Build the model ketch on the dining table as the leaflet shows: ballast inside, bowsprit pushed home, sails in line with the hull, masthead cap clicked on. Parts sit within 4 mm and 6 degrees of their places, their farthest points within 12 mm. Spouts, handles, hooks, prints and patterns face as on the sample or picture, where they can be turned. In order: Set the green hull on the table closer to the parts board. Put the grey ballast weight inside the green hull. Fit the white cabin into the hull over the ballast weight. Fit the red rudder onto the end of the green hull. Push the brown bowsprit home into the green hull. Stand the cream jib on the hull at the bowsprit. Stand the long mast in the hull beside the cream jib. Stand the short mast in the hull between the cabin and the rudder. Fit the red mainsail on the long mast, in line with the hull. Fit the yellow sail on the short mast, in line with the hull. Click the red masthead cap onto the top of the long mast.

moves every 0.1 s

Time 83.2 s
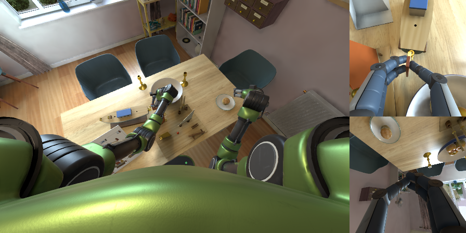C566 R593645354488571570402501482000t500496645i512505646m488505646e554655247 L456702364445580475468508594000t500509644i512492646m488492646e459646282 E500566

L495505499
hold
L499500499501500500500
hold
hold
L498501499
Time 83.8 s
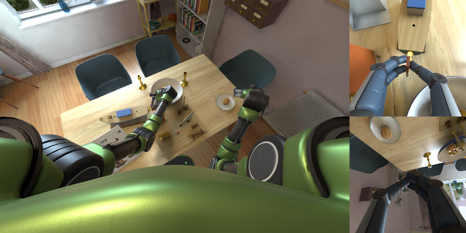C566 R593645354488571570402501482000t500496645i512505646m488505646e554655247 L454704364444579476469507595000t500509644i512492646m488492646e458647281 E500566

L497503499
hold
hold
L498500499
hold
L499499499
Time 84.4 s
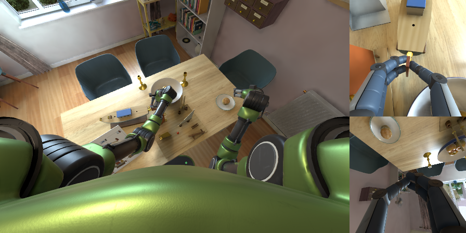C566 R593645354488571570402501482000t500496645i512505646m488505646e554655247 L454705364444579476469507595000t500509644i512492646m488492646e458647281 E500566

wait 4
L500499499
hold
hold
L498499499499500500500
L496499499499499500500
L494499498
L494500498
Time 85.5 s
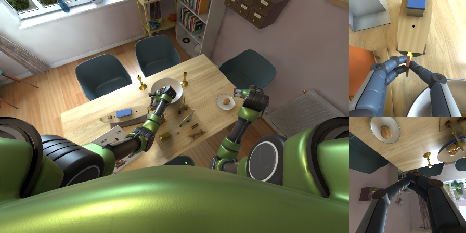C566 R593645354488571570402501482000t500496645i512505646m488505646e554655247 L453704364444579475468508594000t500509644i512492646m488492646e458647282 E500566

L494501497
L495502498
L496504498
L498505498
L499506498t500480490
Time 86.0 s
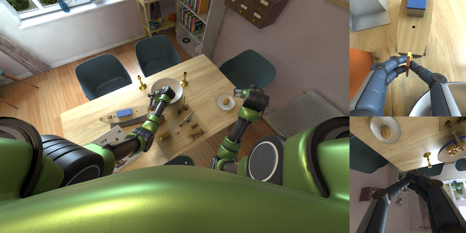C566 R593645354488571570402501482000t500496645i512505646m488505646e554655247 L451706363444579474468508594000t500509644i512492646m488492646e457647281 E500566

L500506499
L499507499
L499506499
L499506499
L499506499
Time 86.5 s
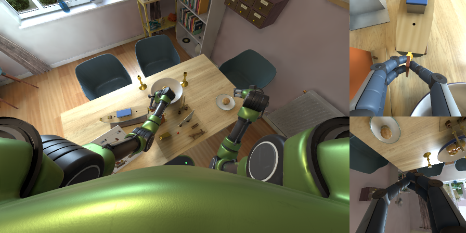C566 R593645354488571570402501482000t500496645i512505646m488505646e554655247 L451709363444579474468508594000t500509644i512492646m488492646e457647281 E500566

L499506499
L499506499
L499506499
L499506499
L499505499
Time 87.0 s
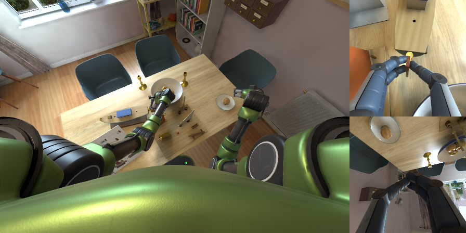C566 R593645354488571570402501482000t500496645i512505646m488505646e554655247 L451712363444579474468508594000t500509644i512492646m488492646e457646282 E500566

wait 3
Lt500484493i500516492m500516492
Lt500495498i500506498m500506498
Lt500501500i500499500m500499500
Lt500502500i500498500m500498500
L499501499t500503500i500497500m500497500
Lt500504500i500496500m500496500
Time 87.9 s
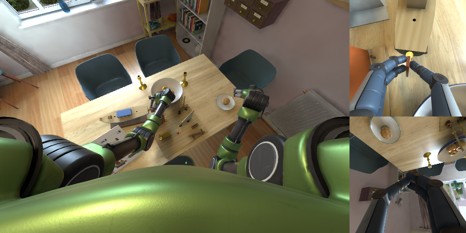C566 R589643357487571570402501482000t500496645i512505646m488505646e551653250 L447710365444579474468508594005t500512645i512490646m488490646e454645284 E500566

Lt500506500i500493500m500493500
Li500495500m500495500
Lt500503501i500496500m500496500
hold
hold
hold
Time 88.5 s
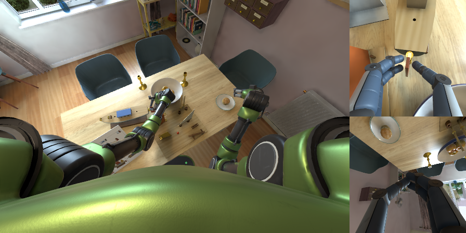C566 R589643357487571570402501482000t500496645i512505646m488505646e551653250 L447711365444579474467508594017t500518646i512484647m488484646e454645284 E500566

L504493500
L510485502t500504500i500496500m500496500
L518475504t500505500i500495500m500495500
L524468504501498499500
L530467499504493494500
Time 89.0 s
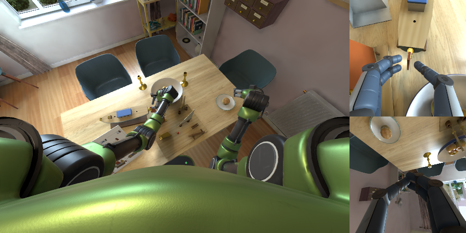C566 R593645354488571570402501482000t500496645i512505646m488505646e554655247 L457704365445580475467507594026t500522646i512479647m488479647e459645283 E500566

L534470492507487488500
L534478486509483484500
L532485483509480482500
L530491481509479481500
L529495481509477481500
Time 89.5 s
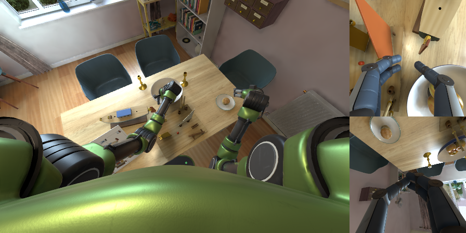C566 R589643357487571570402501482000t500496645i512505646m488505646e551653250 L467696361472593475446506584027t500523646i512479647m488479647e456645283 E500566

L529497480509477481500
L529498480508476482500
L531499479507476482500
L532500479506475483500
L532501479505475483500
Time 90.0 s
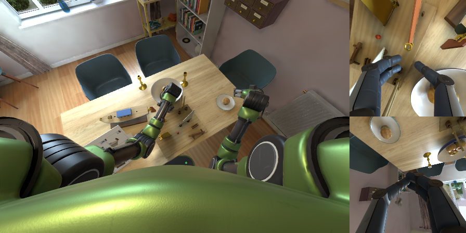C566 R589643357487571570402501482000t500496645i512505646m488505646e551653250 L481696354504598482423514562027t500523646i512479647m488479647e454648277 E500566

L532502479505474484500
L532502479504473484500
L533503479503473485500
L533503479502473485500
L532503479502473486500
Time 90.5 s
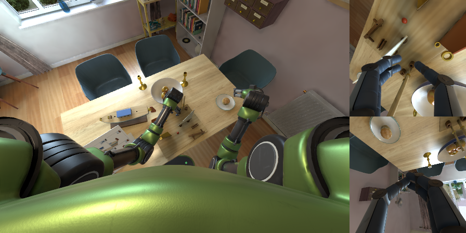C566 R589643357487571570402501482000t500496645i512505646m488505646e551653250 L495697346529595494410530531027t500523646i512479647m488479647e452650270 E500566

L531504479501472486500
L530504479500472487500
L529504479499471488500
L529504479498471489500
L528504480497471490500
